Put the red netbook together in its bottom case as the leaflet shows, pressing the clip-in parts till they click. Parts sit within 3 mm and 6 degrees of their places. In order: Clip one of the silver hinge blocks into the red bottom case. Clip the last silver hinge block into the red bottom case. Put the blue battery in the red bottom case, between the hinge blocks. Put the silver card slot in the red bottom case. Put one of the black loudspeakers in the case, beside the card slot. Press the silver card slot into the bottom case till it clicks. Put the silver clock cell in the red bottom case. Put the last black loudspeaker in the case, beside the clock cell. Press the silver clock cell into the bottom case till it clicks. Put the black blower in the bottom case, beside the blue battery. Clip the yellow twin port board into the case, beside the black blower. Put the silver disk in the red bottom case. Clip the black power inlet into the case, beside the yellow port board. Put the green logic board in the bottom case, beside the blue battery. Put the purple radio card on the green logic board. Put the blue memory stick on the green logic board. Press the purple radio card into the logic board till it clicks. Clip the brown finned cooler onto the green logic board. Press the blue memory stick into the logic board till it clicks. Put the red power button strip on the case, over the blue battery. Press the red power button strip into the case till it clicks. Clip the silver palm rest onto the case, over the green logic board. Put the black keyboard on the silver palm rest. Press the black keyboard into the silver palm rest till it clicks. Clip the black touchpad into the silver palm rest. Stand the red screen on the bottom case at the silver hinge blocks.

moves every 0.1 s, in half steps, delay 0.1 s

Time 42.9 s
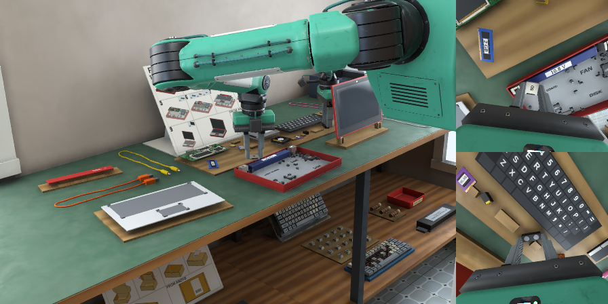C520 R579642712501600500486500599039e656538698 L515636610500600501600500495026e468553534

L545510411500586500500e491494460
L541510420500576500500e492492467
L534508432500566500500
R501496498 L525506450498548499500
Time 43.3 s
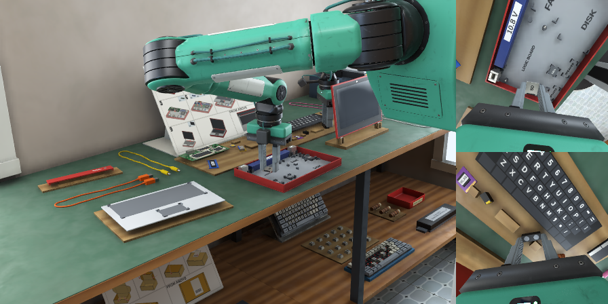C520 R579642712501600500486500599039e656538698 L523638593500600502581501441026e467551526

L519504467498532499500
L509500482500516500500
hold
hold
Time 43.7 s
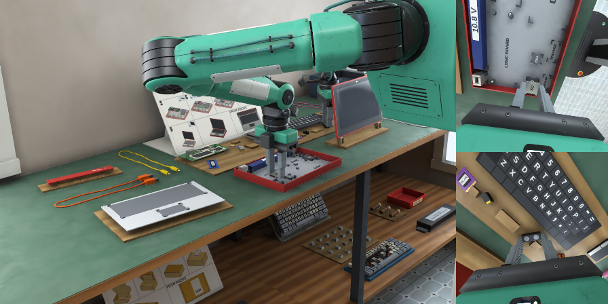C520 R579642712501600500486500599039e656538697 L526638589500600501571501430026e466551524

hold
L503500499500500500500
L501502498
L499510497
L499520497
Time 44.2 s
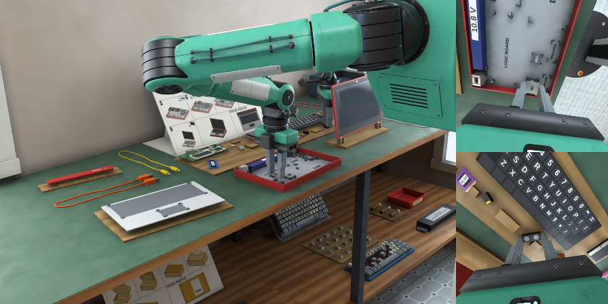C520 R579642712501600500486500599039e656538697 L526639589500600501571501430026e466552524

L501522498
L500516500500500500510
L500506500500500500504
hold
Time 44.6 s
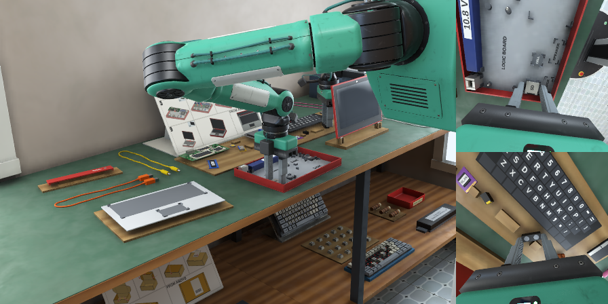C520 R579642712501600500486500599039e656538697 L525643589500600501571500430032e467554525

hold
hold
L501492498
L501488498
L501490498
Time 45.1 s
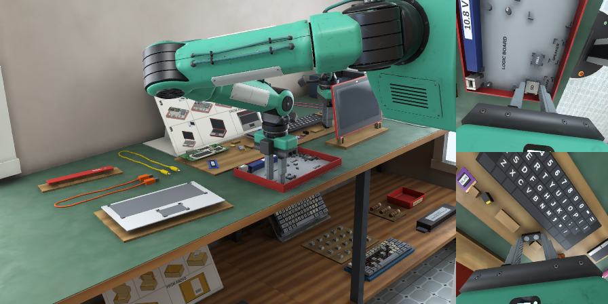C520 R579642712501600500486500599039e656538697 L525642589500600501571500430030e467553524

hold
hold
hold
L501498498500500500470
hold
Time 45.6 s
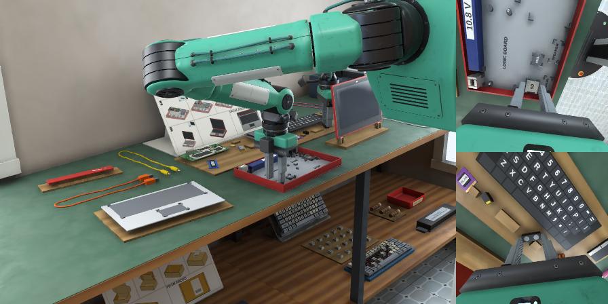C520 R579642712501600500486500599039e656538697 L525642589500600501571500430026e467553524

hold
hold
L501506498
L501516498
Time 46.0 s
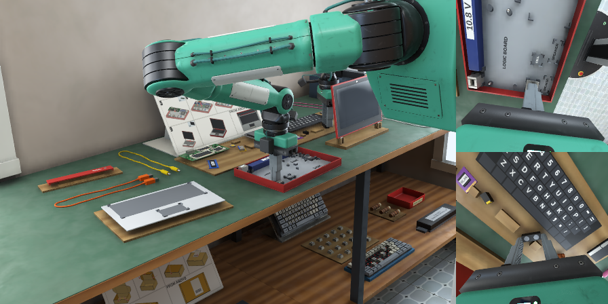C520 R579642712501600500486500599039e656538697 L525642589500600501571500430000e467553524

L501524498
L501530498
L501536498
hold
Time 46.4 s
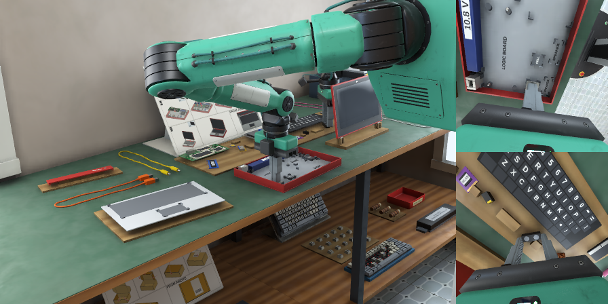C520 R579641712501600500486500599039e656538697 L525643589500600501571501430000e467554525

hold
hold
hold
R498478499 L501516498
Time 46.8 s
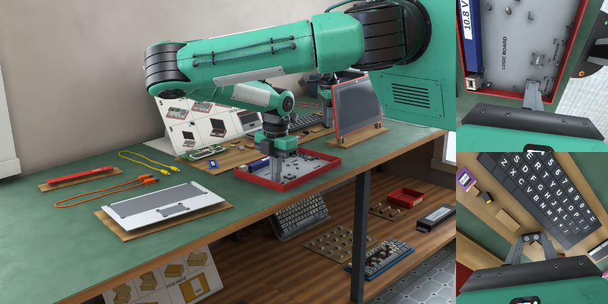C520 R579642712501600500486500599039e656538697 L525643589500600501571501430000e467554525

R496456498e507472499 L501492498e499490502
R492438489503500499500 L502460501
R487434473503498499500 L500432509502498501530
R469452446504496497500 L488442537500492500500
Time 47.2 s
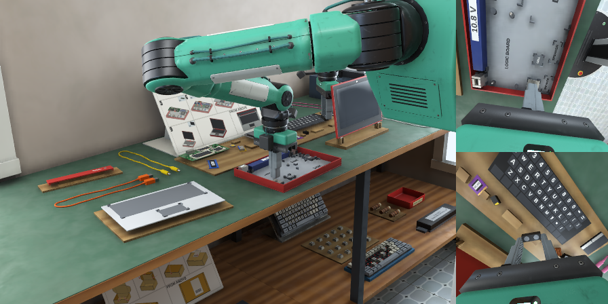C520 R577631710501600501486499599039e658531697 L525636591500600501571501430010e466550525

R449476423505492498500 L475468568500488500500
R437492412505488498500 L466492590500484500500e510494556
R438496410505486498500 L461500599500482500500e513498563
R442496406504480500500 L464502603500482500500e515502564
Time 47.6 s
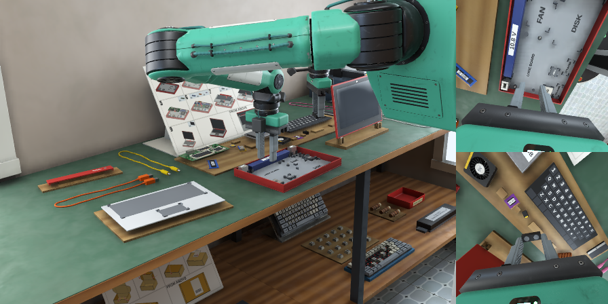C520 R567628695502600505479496598039e649529697 L519632605500600500578500437030e467547532

R446496403505474503500e423492488 L465504601502482501500e518506565
R450500400505468503500 L465504601502482501500
R450502399504462504500 L465502601502482501500
R455504399504454506500 L463504600502482501500
